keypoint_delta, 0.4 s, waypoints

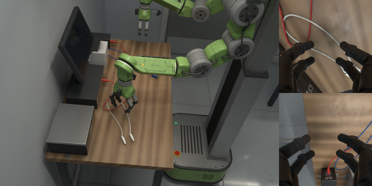R 76 960 1403, 0 100 0, -6 0 -100, 52, tips 19 -36 147, 18 32 147, -18 30 147, -18 -31 147. L -19 1012 868, -3 100 -1, 86 2 -52, 49, tips 18 35 147, 18 -30 147, -18 -30 147, -18 30 147. Base. Camera 1086, 4 73 68, 100 -6 0

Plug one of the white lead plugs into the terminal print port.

R500500500499500489501500511t500507500i500496500m500497500r500504500 L528501429495500527498499468t500494499i500504499m500504499r500496499 B500500500
